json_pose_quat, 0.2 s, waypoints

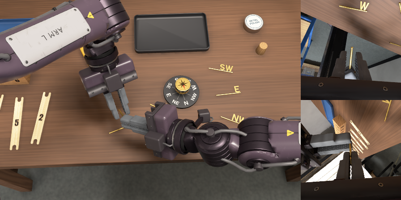R 437 122 953, 34 83 -44, -57 -19 -80, 3. L 468 141 936, -55 -24 -80, 46 -88 -5, 16. Camera 206 63 1636, 38 1 -92, 3 -100 0
{"right": {"position": [0.437, 0.122, 0.953], "rotation": [0.531, -0.769, 0.354, 0.025], "gripper": 0.003}, "left": {"position": [0.468, 0.141, 0.936], "rotation": [0.050, 0.920, 0.236, -0.310], "gripper": 0.016}}

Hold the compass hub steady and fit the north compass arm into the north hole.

{"right": {"position": [0.436, 0.122, 0.952], "gripper": 0.000}, "left": {"position": [0.468, 0.140, 0.937], "rotation": [0.050, 0.920, 0.235, -0.310]}}
